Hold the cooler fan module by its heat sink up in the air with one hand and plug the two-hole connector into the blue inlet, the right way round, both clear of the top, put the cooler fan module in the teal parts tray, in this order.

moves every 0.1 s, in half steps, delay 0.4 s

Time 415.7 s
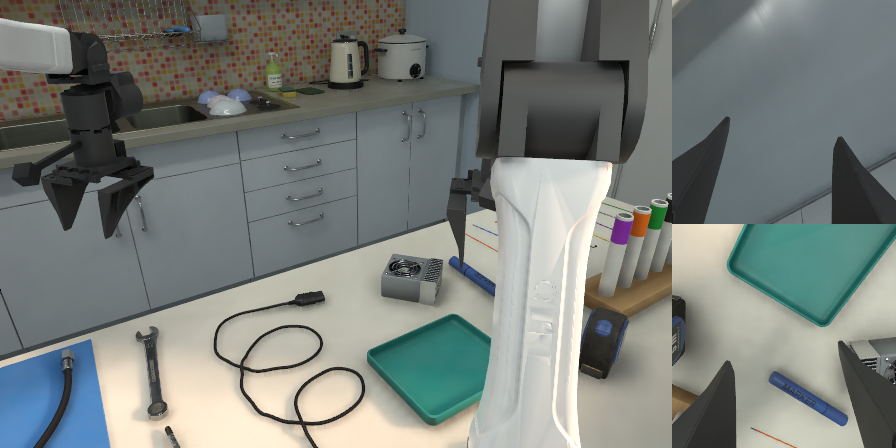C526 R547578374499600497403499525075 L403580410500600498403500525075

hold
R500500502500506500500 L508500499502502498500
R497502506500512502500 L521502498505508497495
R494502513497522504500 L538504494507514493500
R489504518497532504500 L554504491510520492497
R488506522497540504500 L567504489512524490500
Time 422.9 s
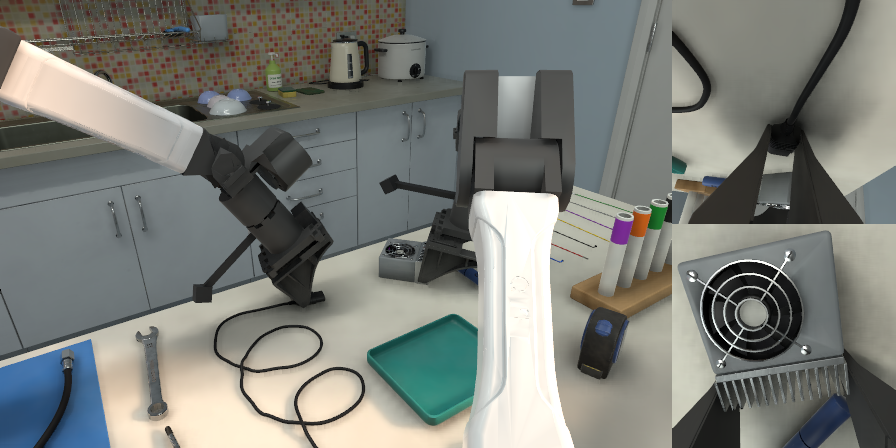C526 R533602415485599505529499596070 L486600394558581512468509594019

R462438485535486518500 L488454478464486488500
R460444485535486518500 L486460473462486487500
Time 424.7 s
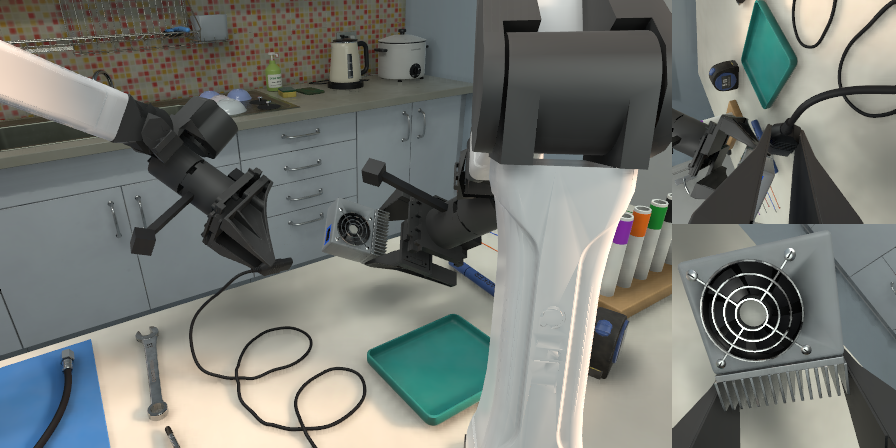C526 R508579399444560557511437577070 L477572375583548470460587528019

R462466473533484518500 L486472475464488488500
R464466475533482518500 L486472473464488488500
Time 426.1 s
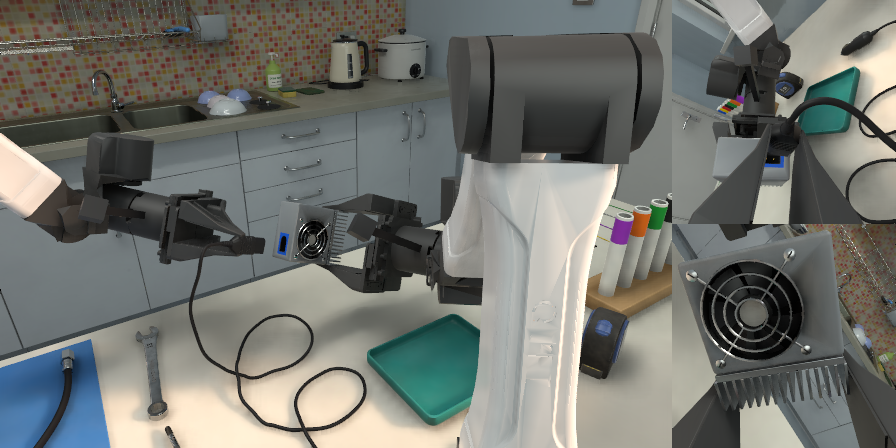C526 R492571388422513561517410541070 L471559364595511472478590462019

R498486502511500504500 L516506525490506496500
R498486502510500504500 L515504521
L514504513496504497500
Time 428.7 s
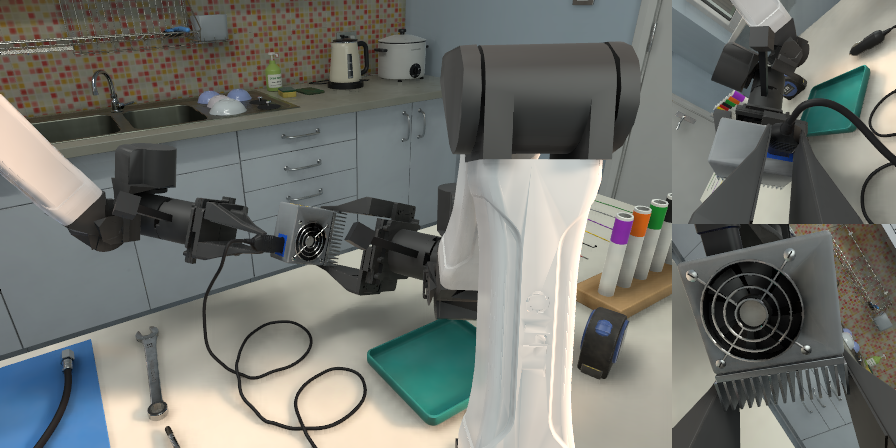C526 R491571389422507562520409535070 L475563371595508469479587455019

hold
R475472467510478504500 L518518536499480506500
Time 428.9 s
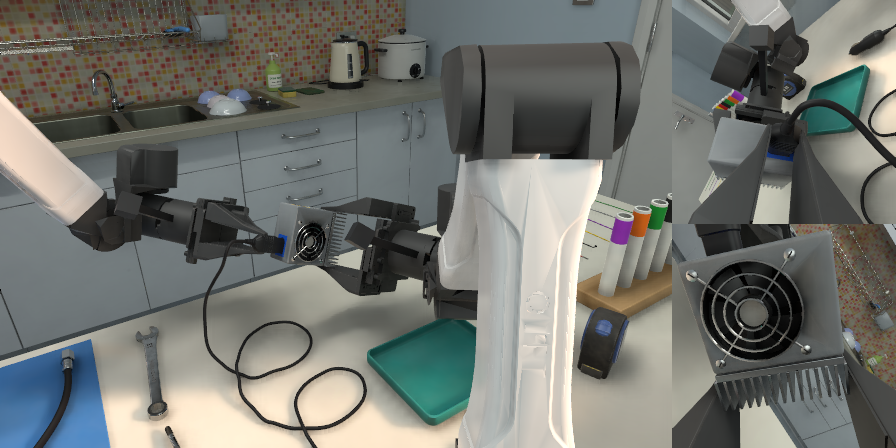C526 R491571389422507562520409536070 L476563371595508469478587455019

R467468458511472504500 L524526551499474508500
R457464442513462504500 L529534568496466511500
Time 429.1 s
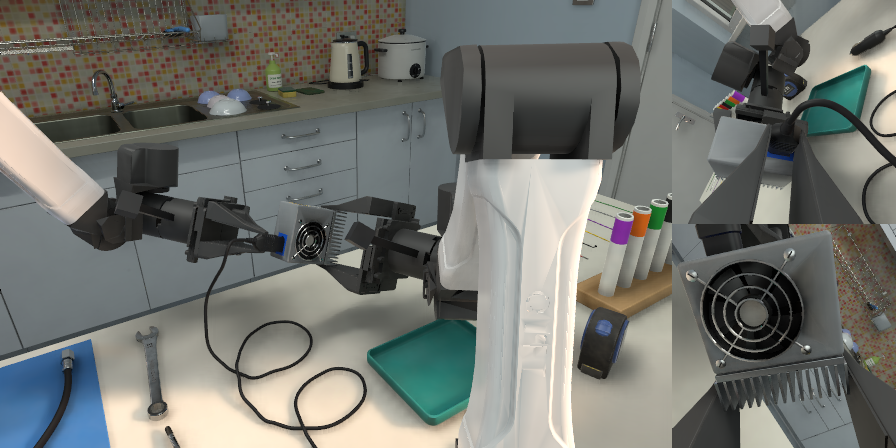C526 R491570389422507562520408535070 L476563371595508469478587455019

R448462428513454504500 L533542579495456515500
R440458410515444507500 L536550596495448517500
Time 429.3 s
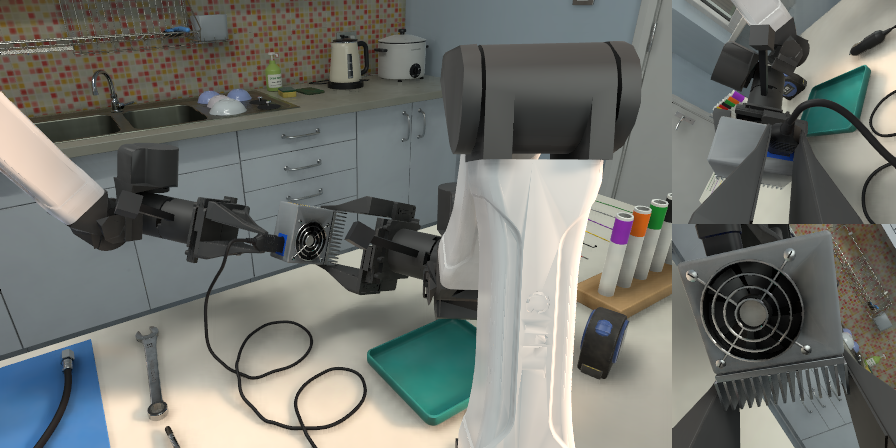C526 R491570389422507562520408535070 L476563371595508469478587455019

R433450395517434507500 L539558612497440520500
R428446380519426507500 L543568629496432524500
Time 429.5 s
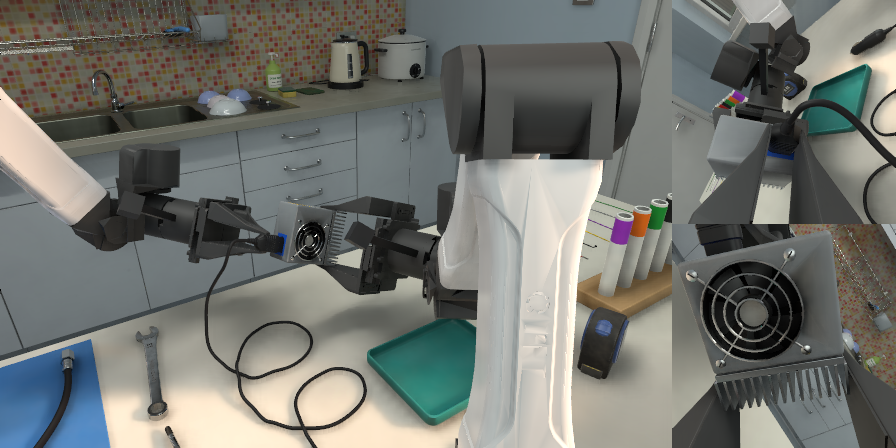C526 R491570389422507562520408535070 L476563372595508469478587456019

R424444367521418508500 L543574639496424526500
R421444360521416508500 L540574641495422528500
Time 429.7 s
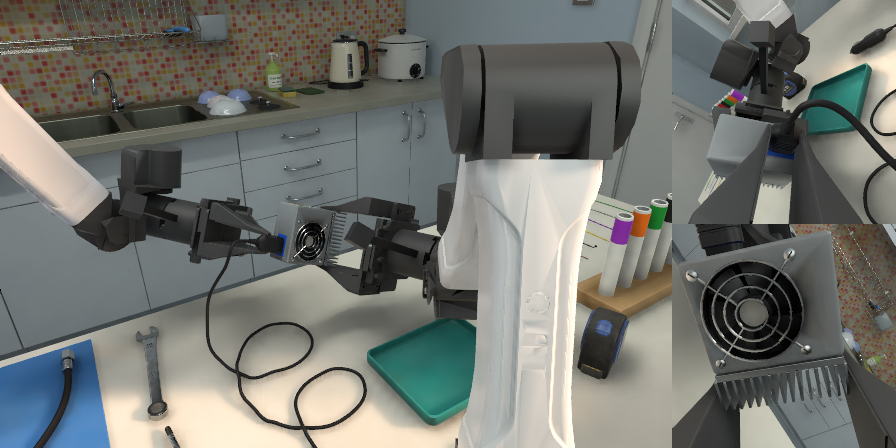C526 R491570388421507561519409536070 L477564373595508470478586455019

L538574641
R427448374521422506500 L537566626496428526500
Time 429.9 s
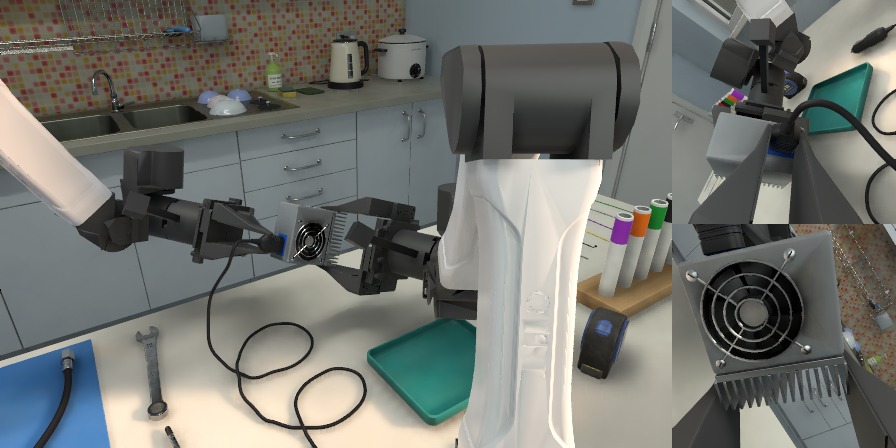C526 R490570388421507561520409536070 L477564373595508470478586455019

R434454391519432505500 L534556607496436522500
R446460415517446505500 L530542584497450516500
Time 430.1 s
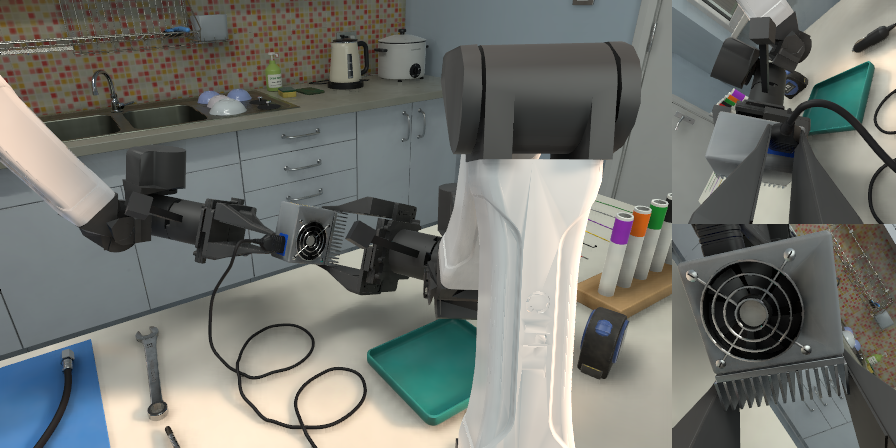C526 R491570388421507561520409536070 L478564374595508470478587455019

R460464440516460503500 L524526559500464512500
R476472465512476502500 L515514533501478506500
R492480488510490500500 L507500509502492502500
R505486505506502499500 L497492491502502498500
R517490517506510499500 L489486480503510496500
R512488514 L491490484500506498500
R503486507506502501500 L493494491500504500500
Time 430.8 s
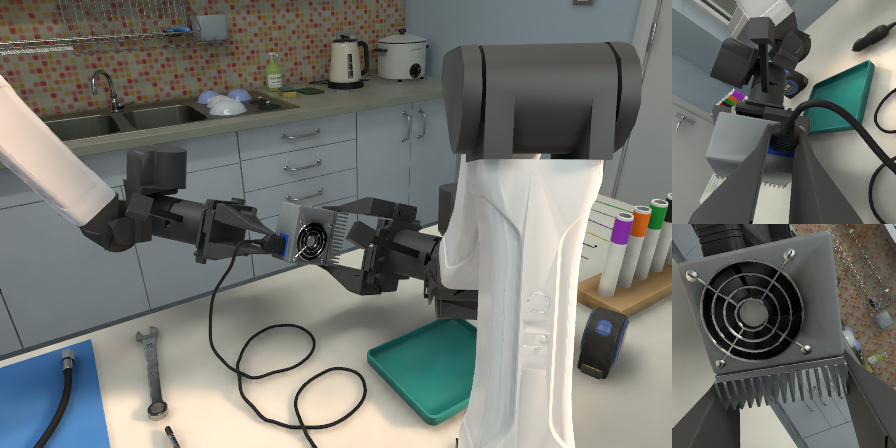C526 R492571389422508562520409536070 L478564373595508468478587456019

R498484500506498501500 L498498500500500502500
R495480495506496501500 L502500502498498502500
R497480495506496501500 L502500502498496502500
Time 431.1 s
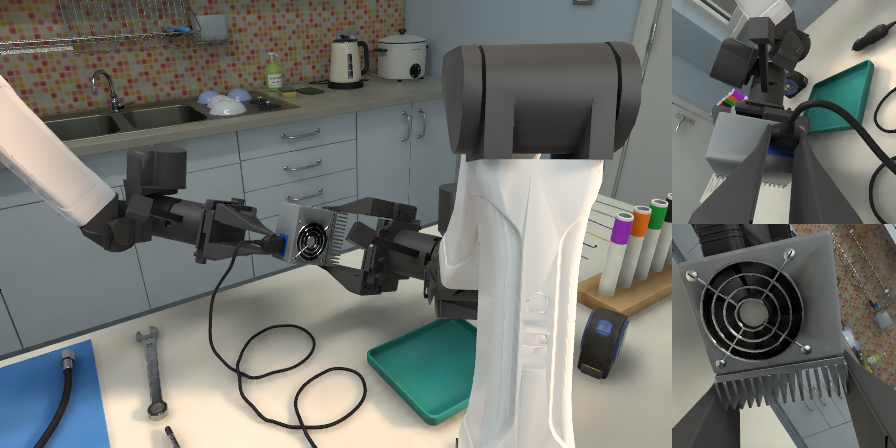C526 R492571390423508564520409535070 L477563372594507467479588457019

hold
hold
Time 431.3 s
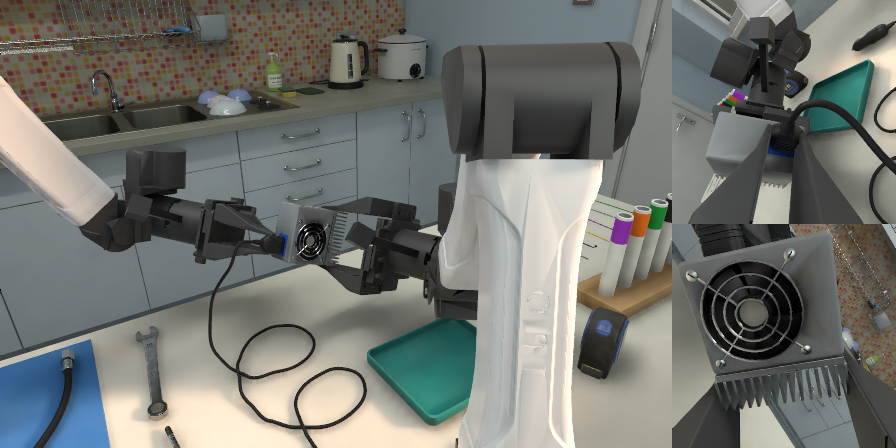C526 R492571389422507563520408535070 L477564373595507468479588457019

L500500502500498502529
L499498504
L493498505500498500500
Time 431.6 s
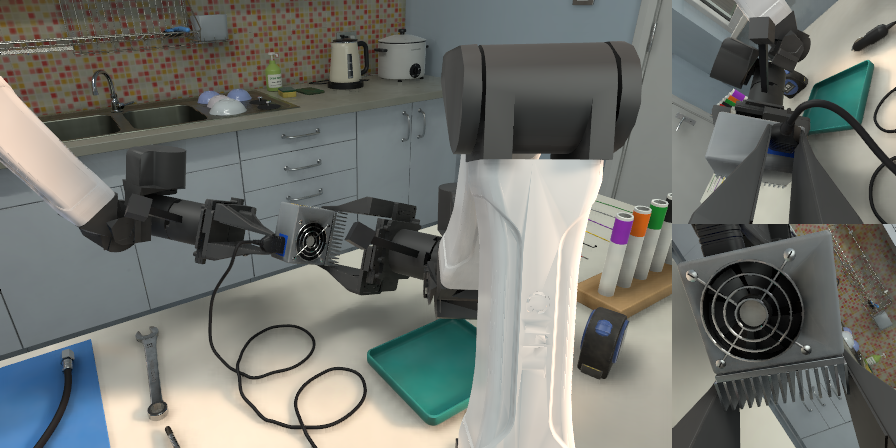C526 R492571389422508563519408535070 L477564373595507469479587456019

L484496509
R498480498 L468494521
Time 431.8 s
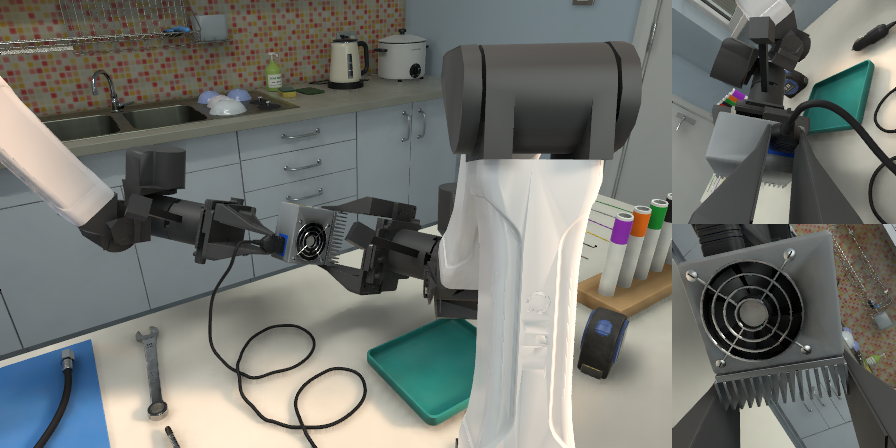C526 R492571389422508563519408535070 L477564373595507469479587456020

R502480498506496499500 L456496529502500500500
R504482499505496495500 L454500529504502503500
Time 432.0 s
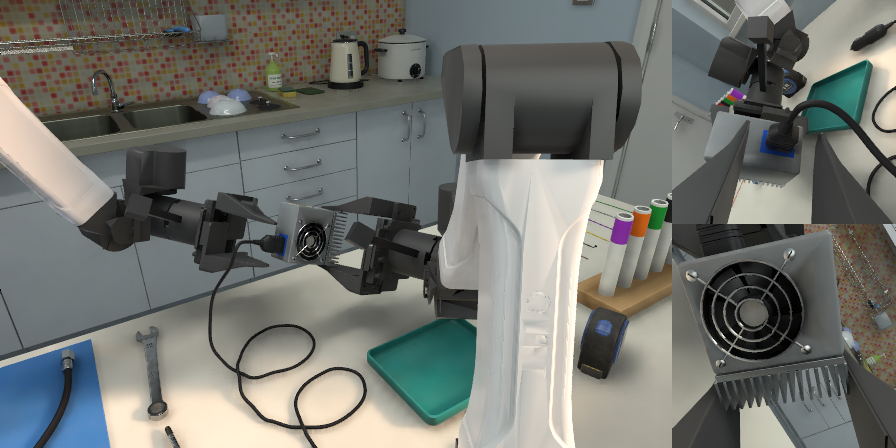C526 R492571389422508563520408535070 L477564373595508468478587456048

R510486500501496492500 L459502523503502505500
R517488497498496487500 L469500517505502505500
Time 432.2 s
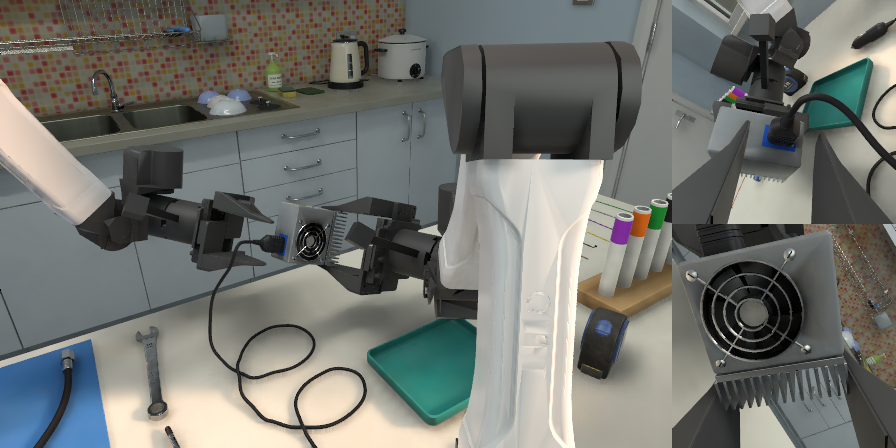C526 R492571389423508563520408535070 L475564374595508469479587456048

R521490494495494485500 L476496512507502507500
R522488492495492483500 L480494509509502508500
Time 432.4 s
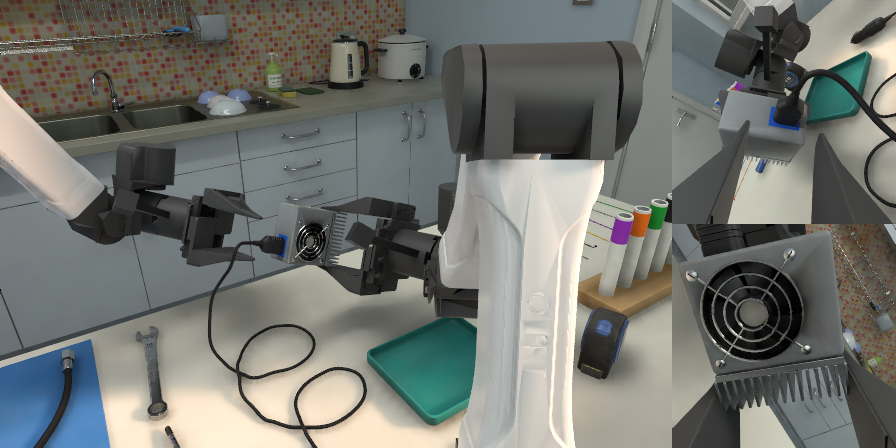C526 R492571389422508562518408536070 L471564377595508469478587456048

R524490492495492483500 L483494507508502510500
R524490492493494483500 L483498507506502511500
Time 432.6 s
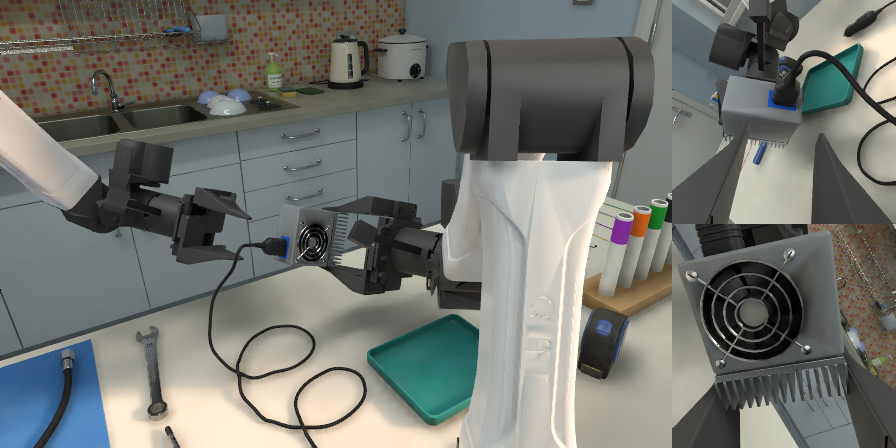C526 R493571389422512561515409537070 L467565379594511469476587457048

R524490490493494483500 L480500509506502511500
R524490490491492482500 L476500508508502512500
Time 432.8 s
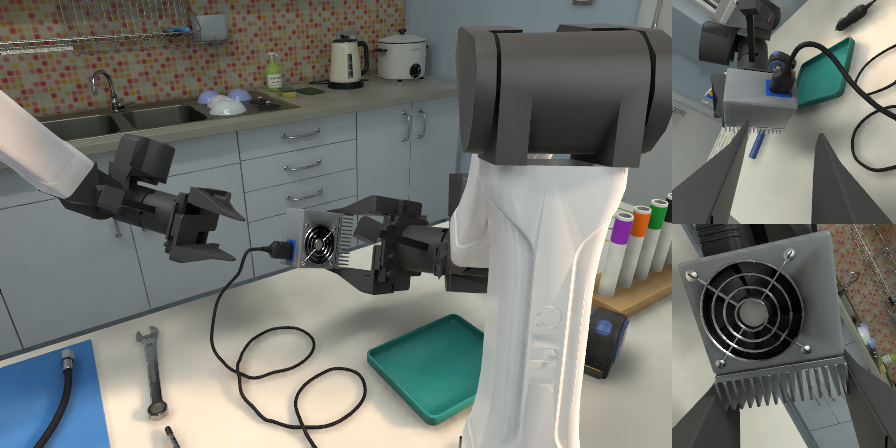C526 R495572388422517560511409540070 L466565380594513468474587458048

R526492490491492480500 L474498508510504512500
R528496489489492480500 L472498509509504516500
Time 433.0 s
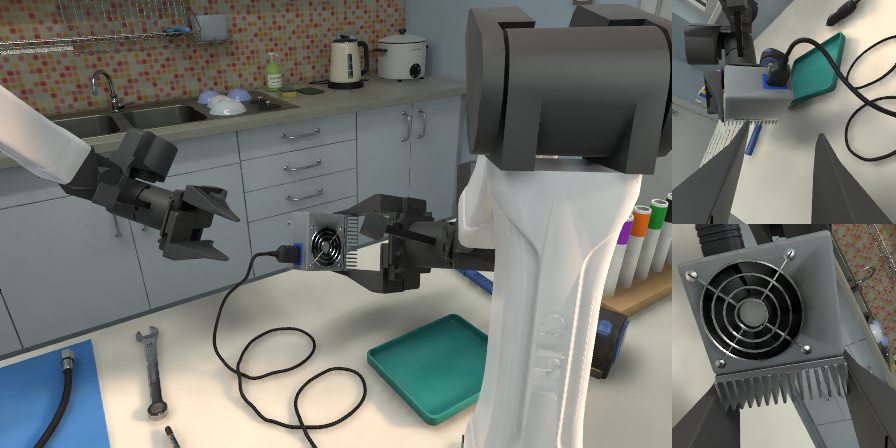C526 R498573387423527557502411545070 L464565380593518468469587461048

R531498487488490478500 L467502513511504520500
R533498483484490475500 L459504513512506524500
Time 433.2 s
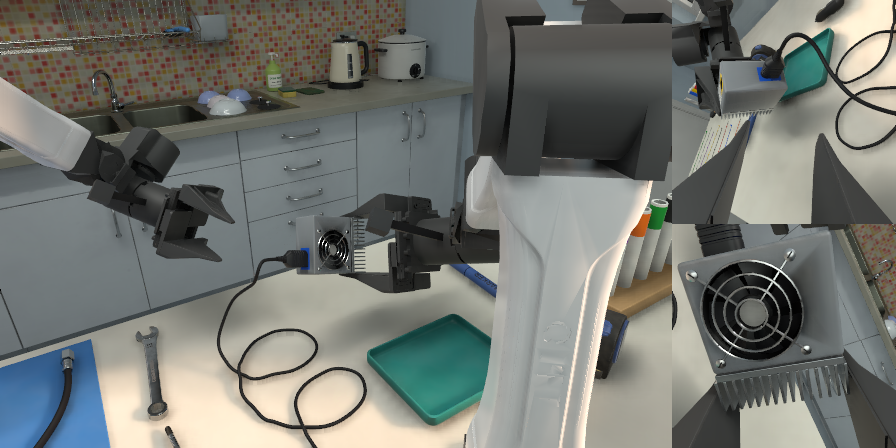C526 R500574386424534555496413549070 L462566381592522467466586463048

R535500484482490475500 L451504514516508527500
R538502480480490474500 L443502514517510529500
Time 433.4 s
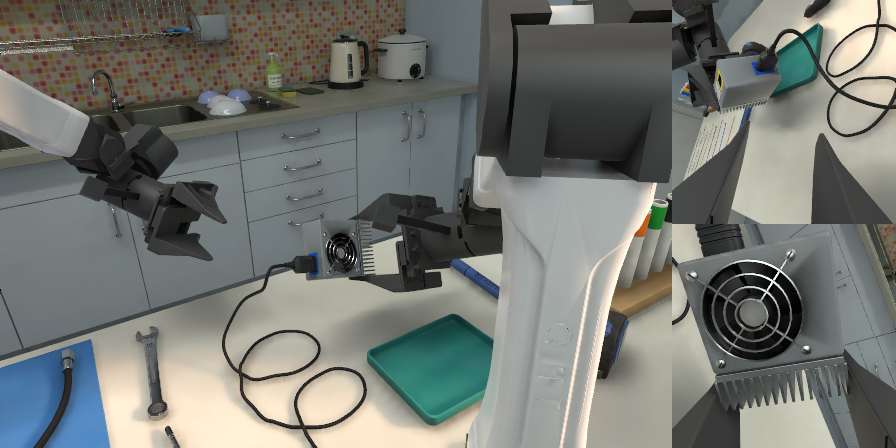C526 R503575385426543551488416553070 L459565381590527467462586466048

R540502479478490472500 L438502516517510531500
R540502479478490472500 L445500513515510529500
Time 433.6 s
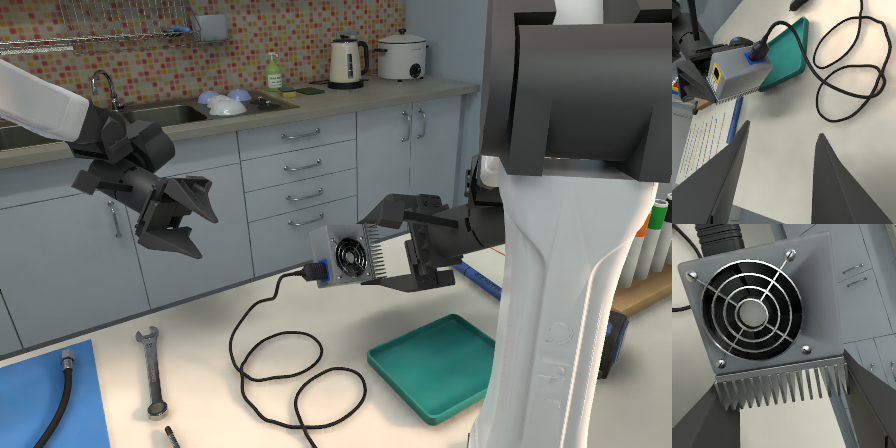C526 R506577383429552547479421557070 L456566382588535467455584470048

R538502480478488472500 L456500511512508522500
R538504480478488472500 L472500507508504514500
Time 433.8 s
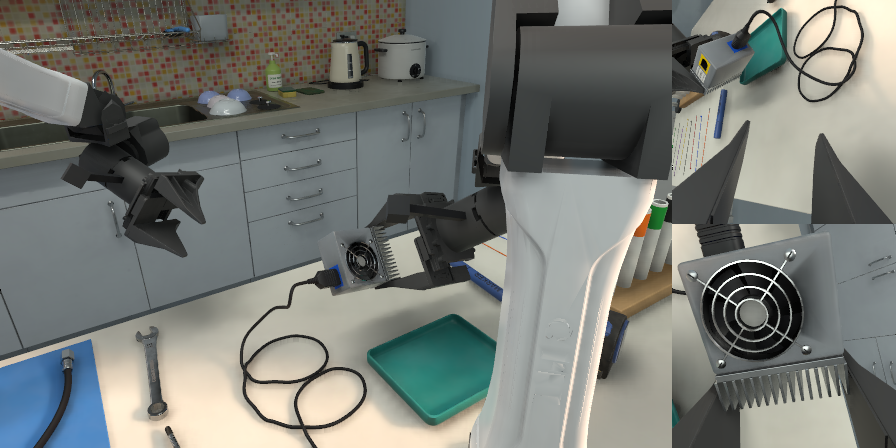C526 R510578381433562540469427562070 L451566384583545466447581476048

R538506480478490472500 L485502505503502507500
R538512480477492472500
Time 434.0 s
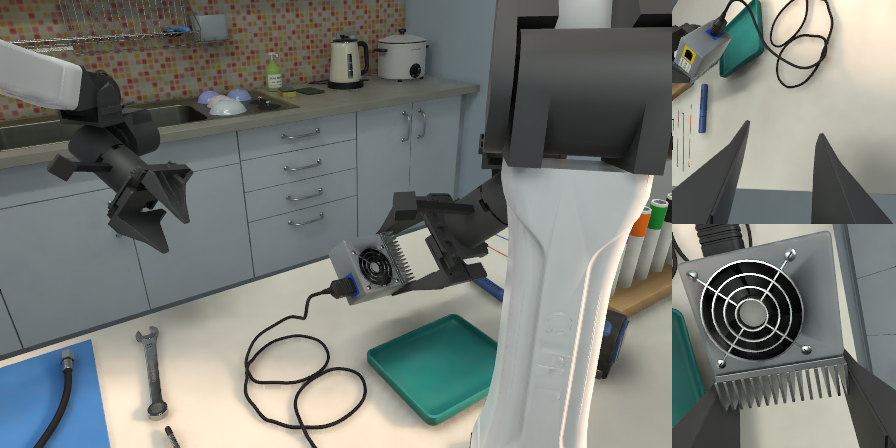C526 R514580379440573533460437566070 L446566385577555467438577483048

R540518479477492470500
R538522478477490470500
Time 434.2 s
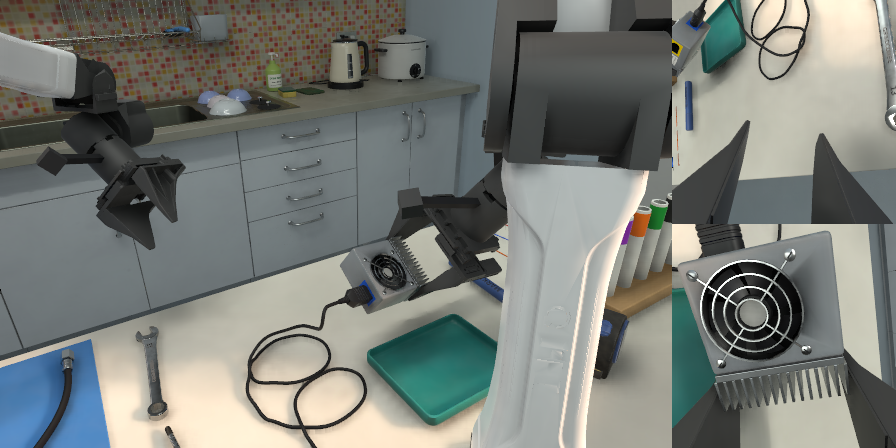C526 R518581377447581524450447568070 L442566386572561467433573487048

R536526478477490470500
R536528480477490472500
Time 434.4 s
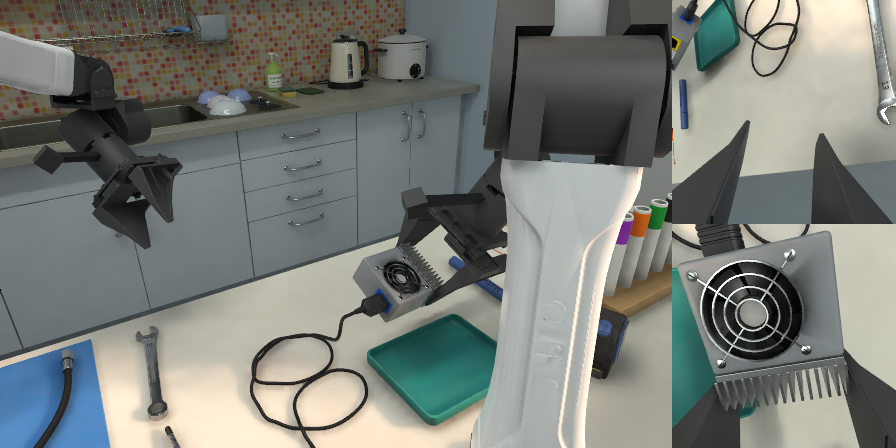C526 R522583375455588516443457570070 L441566386571562467432572488048

R536530480478490472500
R530522481482492477500
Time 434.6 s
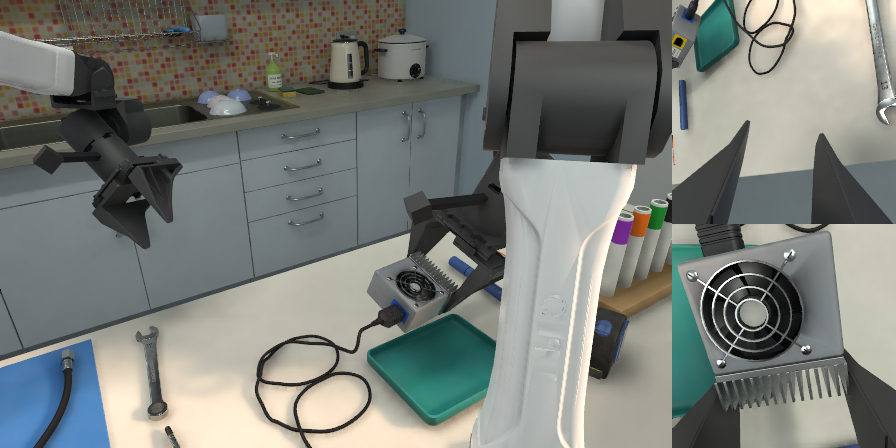C526 R526585373465593508437470571070 L441566386571562467432572488048

R521514483487494483500
R510502488491496492500
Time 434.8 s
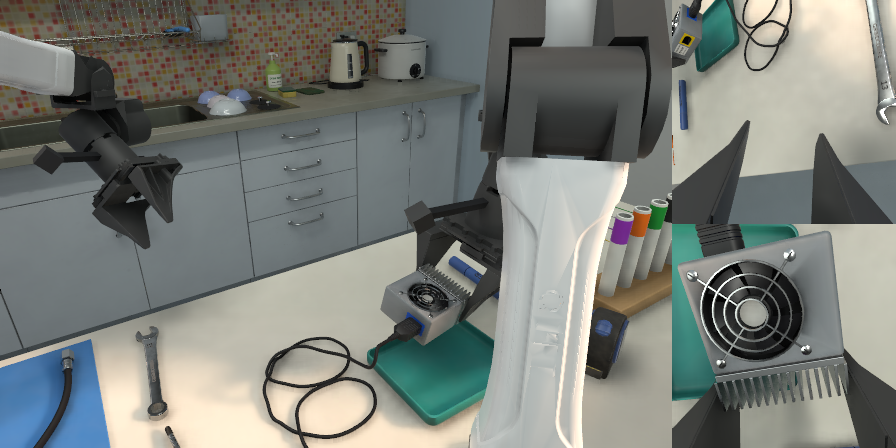C526 R530589371475597500432483571070 L441566386571562467432572488048

hold
hold
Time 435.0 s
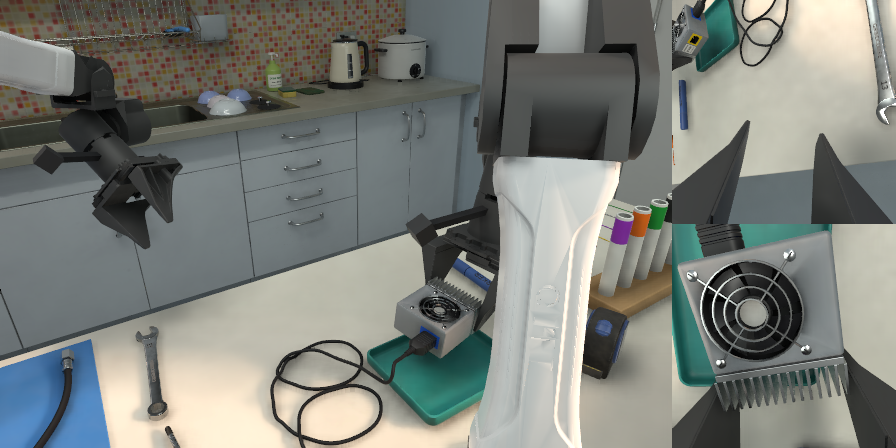C526 R533591370483598494429492570070 L441566386571562467432572488048

hold
R498500486
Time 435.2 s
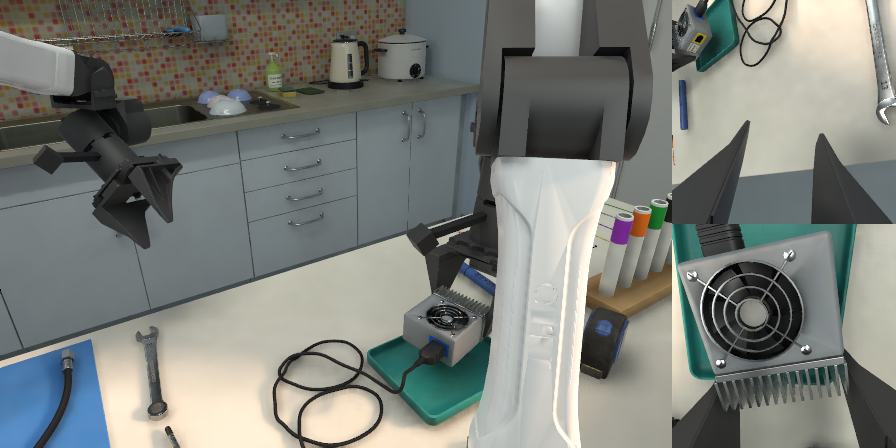C526 R536594368490599489427500569070 L441566386571562467432572488048

R500508478497500504500
R498520475495498505500
R500526478495500505500
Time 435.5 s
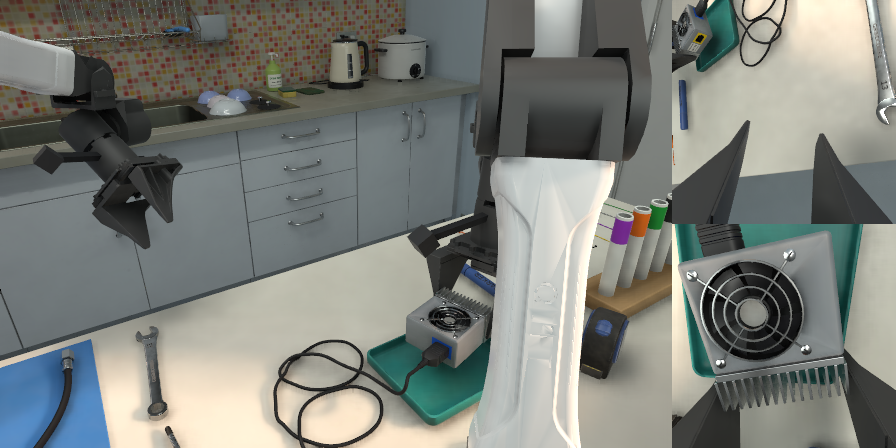C526 R537594368491599489427501569070 L441566386571562467432572488048

R498524486
R498522489
